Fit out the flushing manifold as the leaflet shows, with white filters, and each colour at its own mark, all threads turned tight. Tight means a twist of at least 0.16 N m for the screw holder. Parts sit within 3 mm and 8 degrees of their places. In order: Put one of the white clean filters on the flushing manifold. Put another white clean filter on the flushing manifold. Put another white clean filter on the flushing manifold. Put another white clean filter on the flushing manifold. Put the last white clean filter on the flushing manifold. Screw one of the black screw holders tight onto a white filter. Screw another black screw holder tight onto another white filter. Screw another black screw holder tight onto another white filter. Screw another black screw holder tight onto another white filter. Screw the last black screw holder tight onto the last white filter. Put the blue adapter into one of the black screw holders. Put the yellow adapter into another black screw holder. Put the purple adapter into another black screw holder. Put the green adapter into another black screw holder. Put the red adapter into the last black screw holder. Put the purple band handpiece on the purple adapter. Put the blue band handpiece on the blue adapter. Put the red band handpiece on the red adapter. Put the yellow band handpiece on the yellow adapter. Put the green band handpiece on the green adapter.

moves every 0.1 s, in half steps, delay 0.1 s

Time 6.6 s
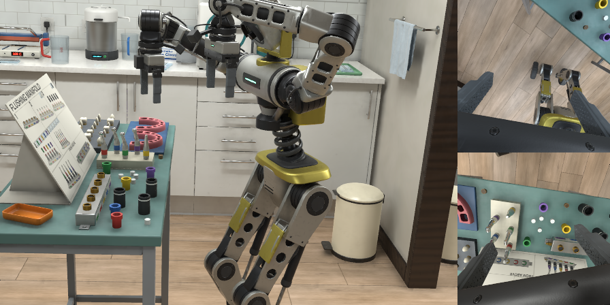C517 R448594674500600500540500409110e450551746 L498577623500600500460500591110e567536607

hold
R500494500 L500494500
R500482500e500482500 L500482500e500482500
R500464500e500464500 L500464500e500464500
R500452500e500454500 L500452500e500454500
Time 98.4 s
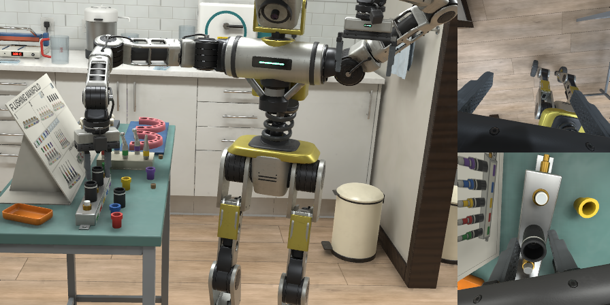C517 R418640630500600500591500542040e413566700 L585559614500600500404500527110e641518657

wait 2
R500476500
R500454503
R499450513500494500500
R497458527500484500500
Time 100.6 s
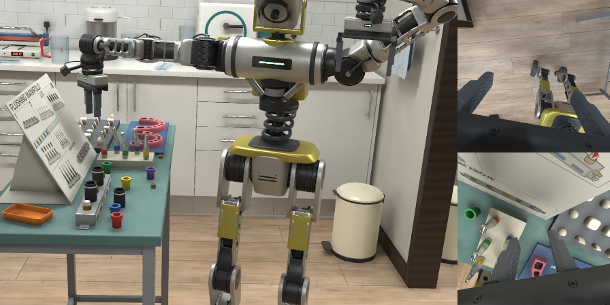C517 R398617710500600500429500571040e434574770 L585559614500600500404500527110e641518657

R449498594502426501500
R448500593502426501500
R446502591500428500500e519500514
R443504589500428500500e509500508 Le498506499
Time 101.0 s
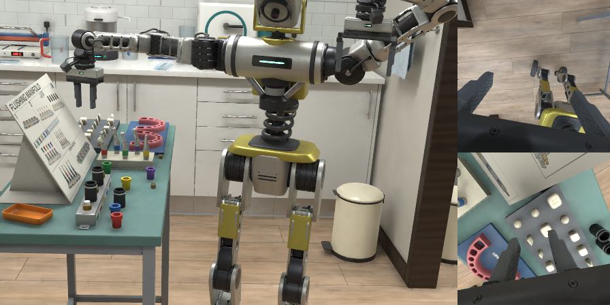C517 R388617731500600500403500523040e442570777 L585559614500600500404500527110e641518657

R442508587502426501500e503496503
R442510585502426501500e495498496
R439514582502428501500e482500487
R436522582502430501500
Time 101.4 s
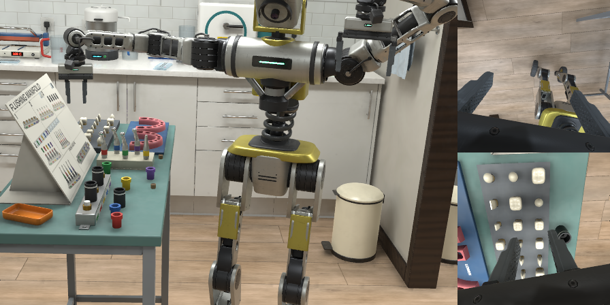C517 R376618750500600500405500470040e443570777 L585559614500600500404500527110e641518657

R437532578500432500500
R439542572500436500500
R446556559502446501500
R456566544502458501500
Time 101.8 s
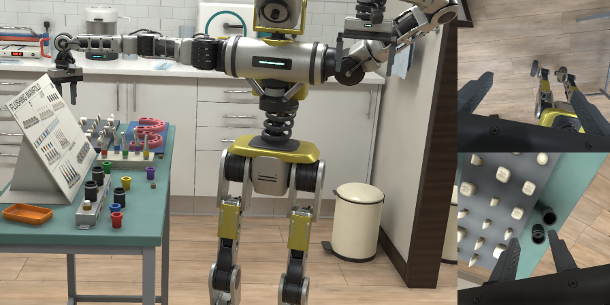C517 R363626767501600499429500429040e435570772 L585559614500600500404500527110e641518657

R473560524502474501500
R488546508
R496524499
hold
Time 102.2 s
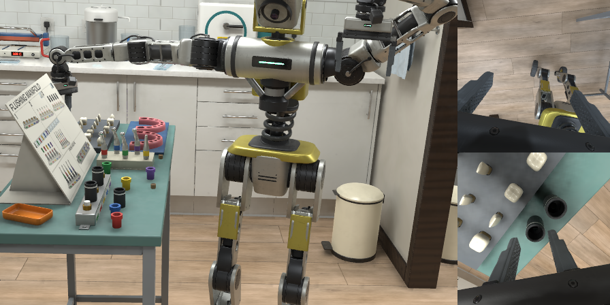C517 R358638772501600500441500419040e429574764 L585559614500600500404500527110e641518657

R498500499
hold
R500504500
R501520498
R503536497e503526497
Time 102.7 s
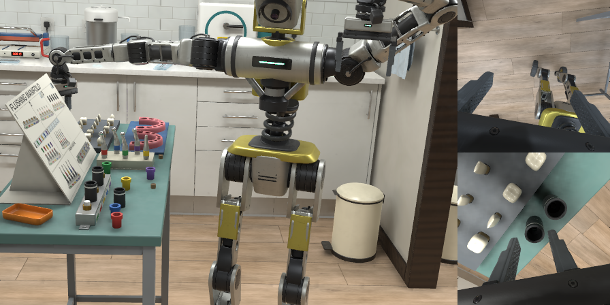C517 R358638772501600500441500419040e429574764 L585559614500600500404500527110e641518657

R501542498e502524494
R500540500e499516492
R498530499e498514490
R498518499
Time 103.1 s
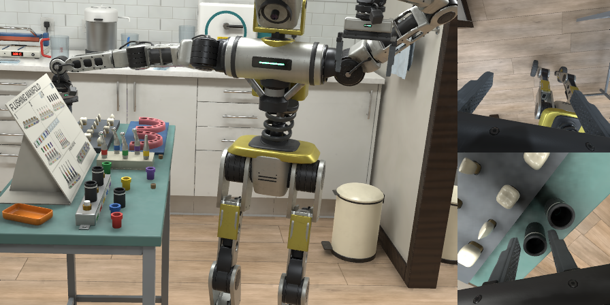C517 R358647772500600500441500419040e429579763 L585559614500600500404500527110e641519657

R500508500
hold
hold
R500500500500500500460
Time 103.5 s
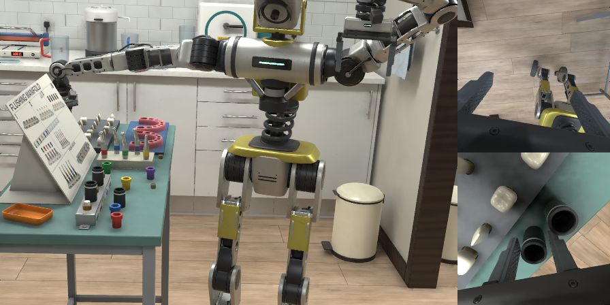C517 R358649772500600500441500419040e428580762 L585559614500600500404500527110e641519657

hold
hold
hold
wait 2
R500474500
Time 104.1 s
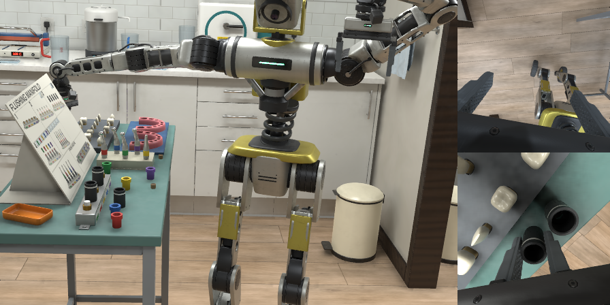C517 R358649772501600500441500419029e428580762 L585559614500600500404500527110e641519657

R501444498500498500500
R515422489500492500500
R530410478500486500500
R546414463500478500500e550472552
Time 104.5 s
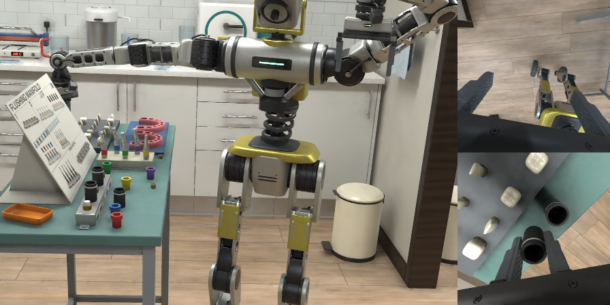C517 R359639771500600500443500418029e431575766 L585559614500600500404500527110e641519657

R560428447500470500500e548480548
R565444435500464500500e547480541
R568456426498460499500e537484530
R567466418498456499500e525492520
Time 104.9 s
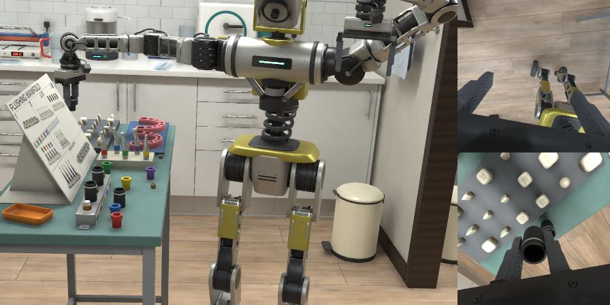C517 R371623760499600501462501408029e441569777 L585559614500600500404500527110e641519657

R565474414500454497500e515496510
R561482407500454497500e502500501
R555486402498454499500e491500495
R552492399498452499500e481502486
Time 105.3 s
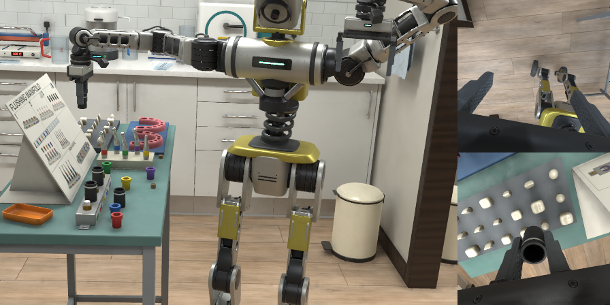C517 R384616741499600501494501400029e445568779 L585559614500600500404500527110e641519657

R547496398498452499500e470500479
R541500395498452499500e463502470
R539502395498454499500e452504458
R534504394498454499500
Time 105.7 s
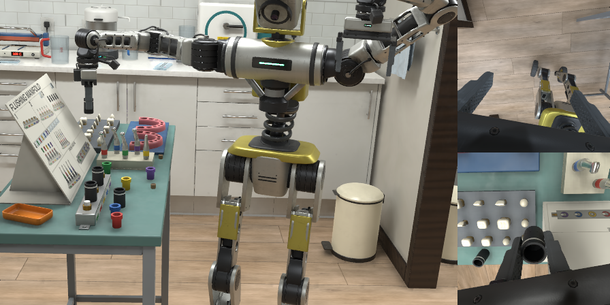C517 R394615719499600500530501405029e439568775 L585559614500600500404500527110e641519657

R533508396498454499500
R533510396500454500500
R531512395500454500500
R529514395500456500500
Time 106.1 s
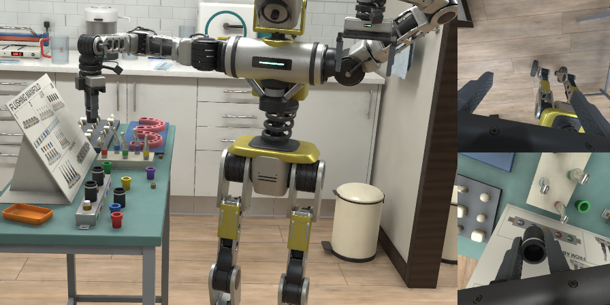C517 R401617696500600500561500421029e427567763 L585559614500600500404500527110e641519657

R530516396498456499500
R532520397498454499500
R532522397500454500500
R533526399499456502500
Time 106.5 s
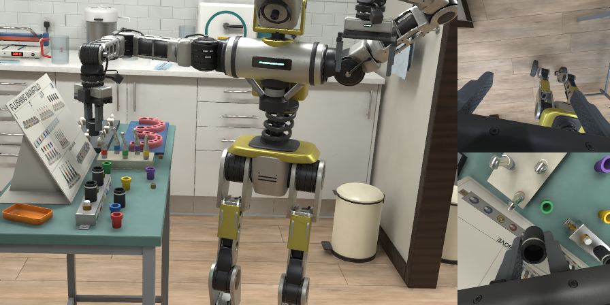C517 R407620673501600501584500446029e417566744 L585559614500600500404500527110e641519657

R536530401499458502500
R537536410500460500500
R533540420498464499500e493506420
R521540449497476500500e498504448
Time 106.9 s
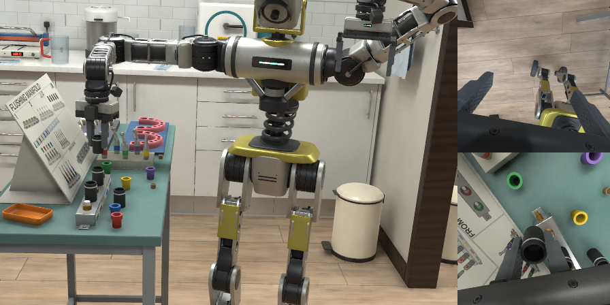C517 R415627652500600501597500476029e412568723 L585559614500600500404500527110e641519657

R509534478499488502500e500504476
R503522497
hold
hold
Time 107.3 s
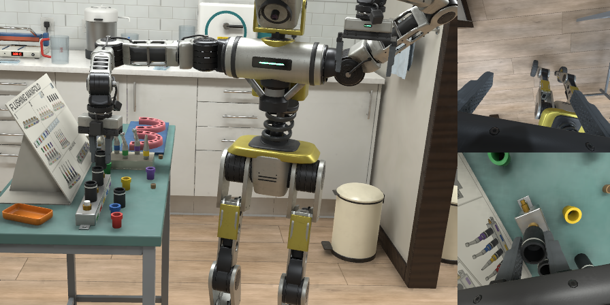C517 R418634644500600500599500487029e411569715 L585559614500600500404500527110e641519657

hold
R500506500
R498512499
R498514499
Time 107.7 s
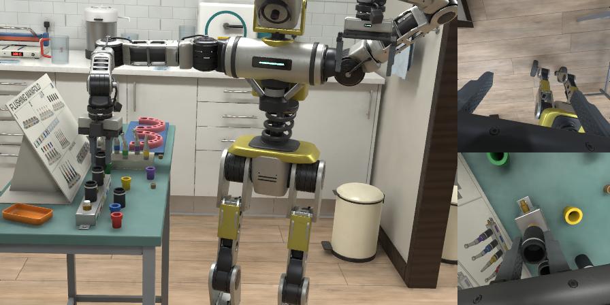C517 R418635645500600500599500487029e411569716 L585559614500600500404500527110e641519657

R500514500
hold
R500502500
hold
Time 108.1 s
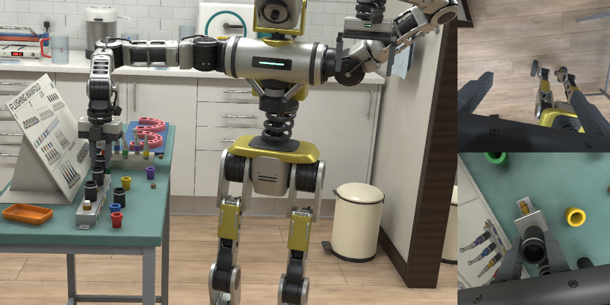C517 R418638645500600500599500487029e411570715 L585559614500600500404500527110e641519657

hold
R500502500
hold
R500506500
R500510500
R500512500
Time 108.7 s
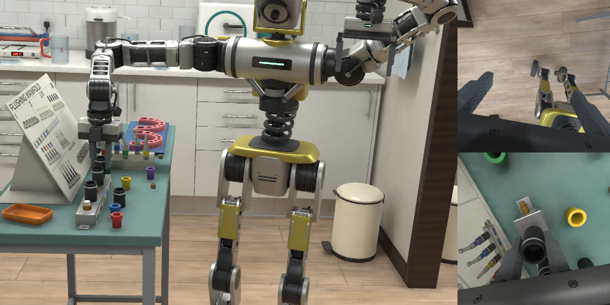C517 R418639645500600500599500487029e411570715 L585559614500600500404500527110e641519657

R500510500
R500506500
R500504500
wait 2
R500504500498550499500
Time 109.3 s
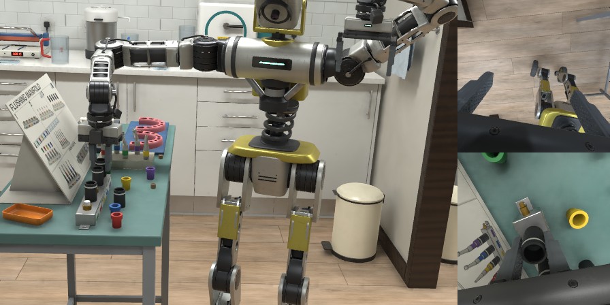C517 R418640645500600500599500487029e411570715 L585559614500600500404500527110e641519657

R500504500498598499500
R500504500500616500500
R500504500500618500500
R500504500500618500500
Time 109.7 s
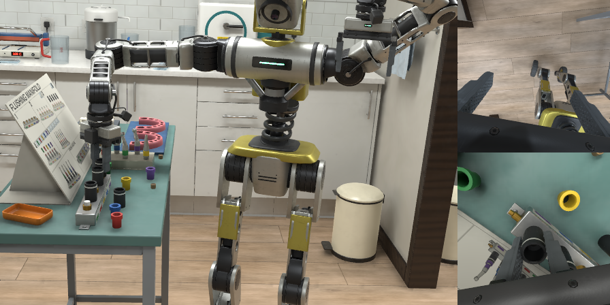C517 R418640644500600500577500436029e411571715 L585559614500600500404500527110e641519657

R500504500500618500500e499494502
R499504502500618500500
R499504502500618500500
R499504502500618500500
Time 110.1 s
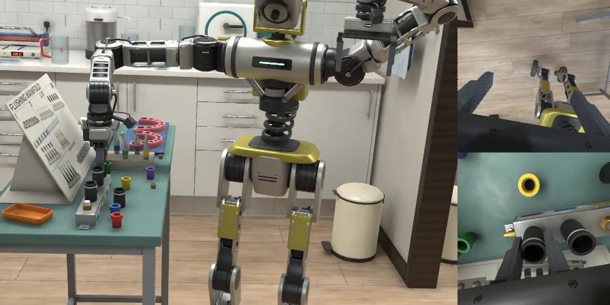C517 R418640644500600500500500400029e411570715 L585559614500600500404500527110e641519657

R499504502500618500500
R499502502500620500500
R499502502500620500500
R499502502500618500500
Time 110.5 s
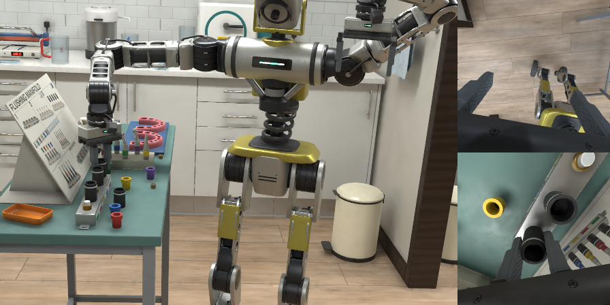C517 R418640644500600500423500437029e411571715 L585559614500600500404500527110e641519657

R499502502500616500500
R500502503500616500500e499494502
R500502503500618500500
R500502503500618500500
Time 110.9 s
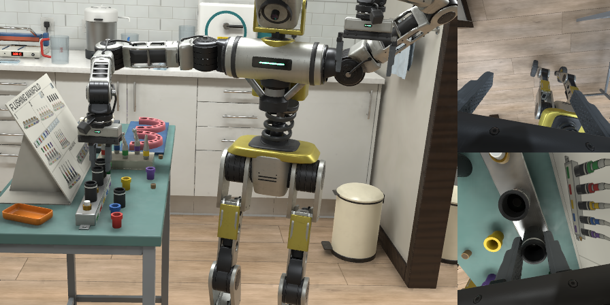C517 R417640644500600500402500519029e411571715 L585559614500600500404500527110e641519657

R500502503500616500500
R500502503500616500500
R502502501500618500500
R502502501500618500500
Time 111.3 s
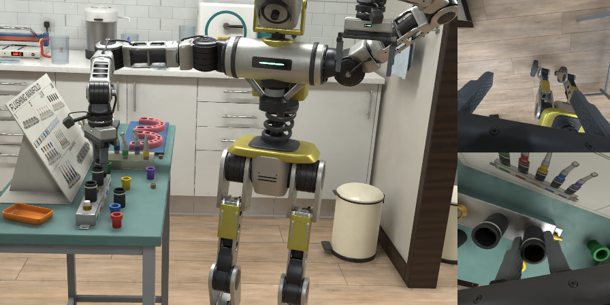C517 R417640644500600500452500588029e411571715 L585559614500600500404500527110e641519657

R502502501500616500500
R502502501500616500500e499492502
R502502501500616500500
R502502501500616500500
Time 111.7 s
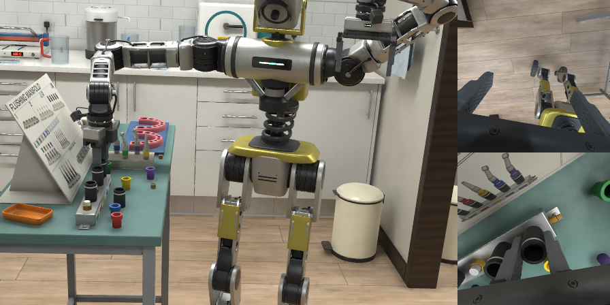C517 R417640644500600500537500593029e411571715 L585559614500600500404500527110e641519657

R500502500500608500500
R500502500500568500500
R500502500500526500500
hold
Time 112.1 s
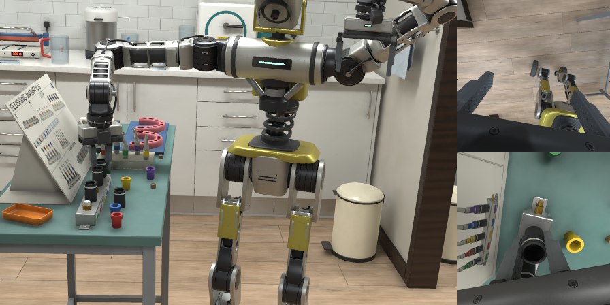C517 R417640645500600500589500545029e411571715 L585559614500600500404500527110e641519657

hold
R500502500500498500510
R500502500500498500509
hold
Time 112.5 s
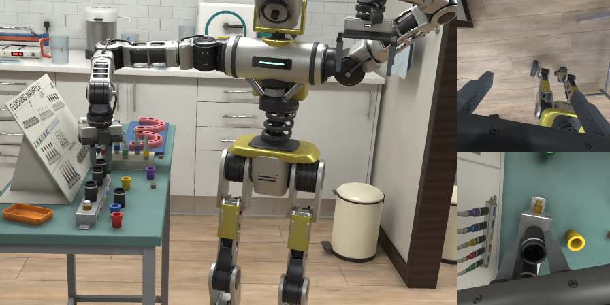C517 R417640645500600500590500543031e411571715 L585559614500600500404500527110e641519657

hold
R500498500500492500500
R500498500500450500500
R500500500500406500500
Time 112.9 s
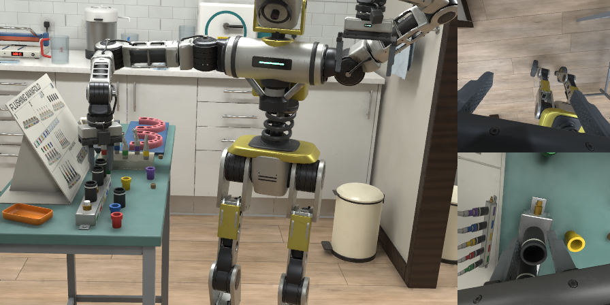C517 R417641645500600500589500545038e411571715 L585559614500600500404500527110e641519657

R500500500500386500500
R500500500500382500500
R500500500500380500500
R500500500500380500500
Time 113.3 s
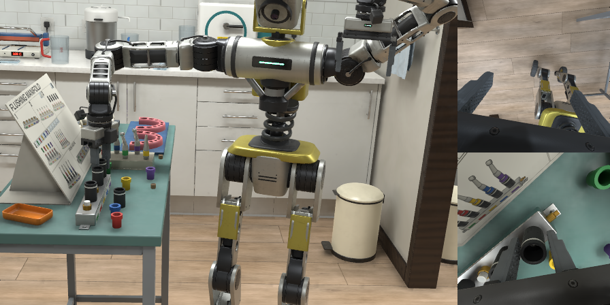C517 R417641645500600500531500595038e411572715 L585559614500600500404500527110e641519657

R500500500500380500500e499494502
R500500500500380500500
R500500500500382500500
R500500500500382500500
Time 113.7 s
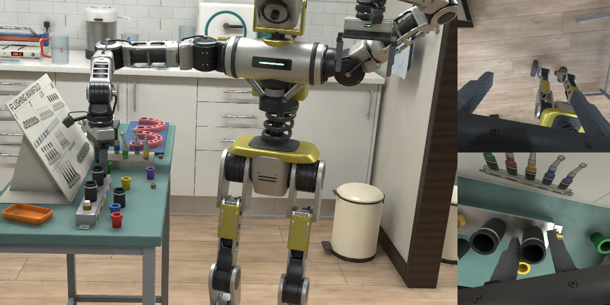C517 R417641645500600500445500583038e411571715 L585559614500600500404500527110e641519657

R500500500500380500500
R500500500500380500500
R500500500500380500500
R500500500500382500500e500496497
